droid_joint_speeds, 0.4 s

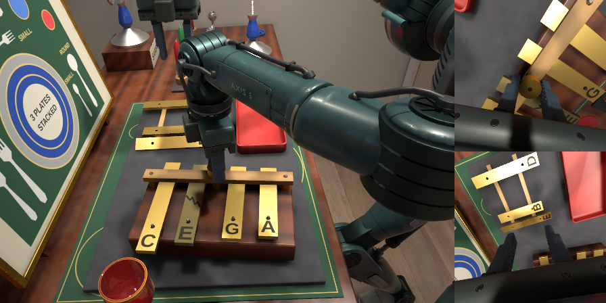R joints 122 40 -116 70 -66 94 -49, 546 -300 220, 1 0 -100, -97 26 -1, 45. L joints 97 -3 -95 62 98 -88 -112, 509 -66 98, 1 0 -100, -7 100 0, 31. Torso joints 261. Base. Camera 543 380 504, -10 -76 -64, -98 17 -6

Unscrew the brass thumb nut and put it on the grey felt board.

[0.00, 0.00, 0.00, 0.00, 0.00, 0.00, 0.00, 0.60, 0.07, 0.00, -0.11, 0.01, 0.11, 0.08, 1.96, 1.00, -0.002, 0.000, 0.000, 0.000]
